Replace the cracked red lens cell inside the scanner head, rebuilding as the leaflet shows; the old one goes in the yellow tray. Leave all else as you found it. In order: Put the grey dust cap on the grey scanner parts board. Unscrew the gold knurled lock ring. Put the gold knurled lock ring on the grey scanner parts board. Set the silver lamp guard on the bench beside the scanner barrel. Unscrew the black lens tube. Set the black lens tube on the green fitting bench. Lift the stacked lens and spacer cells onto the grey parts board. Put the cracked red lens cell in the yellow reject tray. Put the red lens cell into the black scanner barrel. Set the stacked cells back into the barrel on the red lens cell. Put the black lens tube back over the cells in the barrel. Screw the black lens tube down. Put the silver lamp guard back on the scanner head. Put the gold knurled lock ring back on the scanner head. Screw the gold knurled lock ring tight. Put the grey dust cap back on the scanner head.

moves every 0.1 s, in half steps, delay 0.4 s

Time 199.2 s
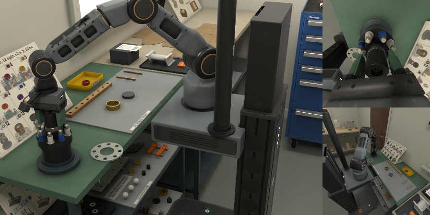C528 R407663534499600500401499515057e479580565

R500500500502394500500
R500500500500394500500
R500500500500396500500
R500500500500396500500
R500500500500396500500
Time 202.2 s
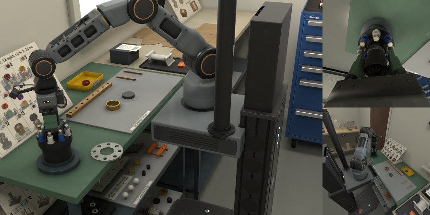C528 R406663534499600500480500598057e479580565

hold
R500500500500546500500
R500500500500594500500
R500500500500608500500
R500500500500608500500
R500500500500610500500
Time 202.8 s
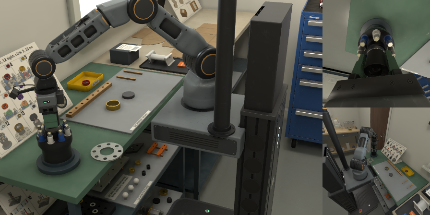C528 R406663534499600500480500598046e479580565

R500500500500610500500
R500500500500610500500
R500500500500610500500
R500500500500608500500
R500500502500608502500
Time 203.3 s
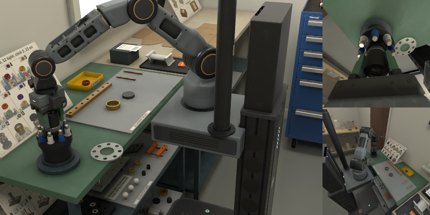C528 R406663534499600500570501572046e479581565

R500500502500610502500
R500500502500610502500
R500500500500610502500
R500500500500610502500
R502500500500608502500
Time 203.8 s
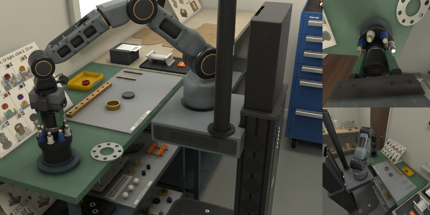C528 R406663534499600500597501476046e478581565

R502500500500608502500
R502500500500610502500
R500500500500610502500
R500500500500608502500
R500500500500608502500
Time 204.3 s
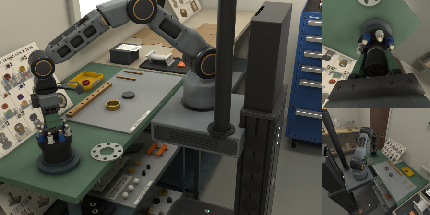C528 R406663534499600500528500404046e478581565

R502500500500610502500
R502500500500610502500
R502500500500610500500
R500500500500608500500
R500500500500608500500
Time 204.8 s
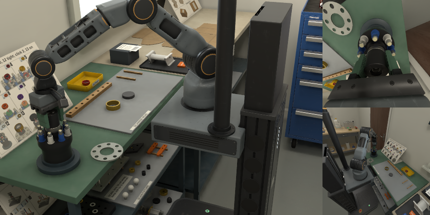C528 R406663534499600500431499427046e478581565

R500500500500610500500
R500500500500610500500
R500500500500602500510
R500500500500562500500
R500500500500522500500
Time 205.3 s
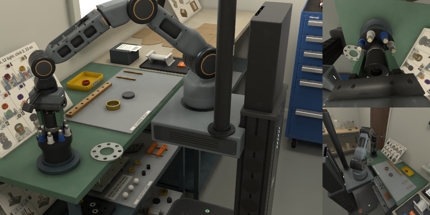C528 R406663534499600500403499523046e478581565

hold
hold
hold
R500500500500492500500
R500500500500454500500
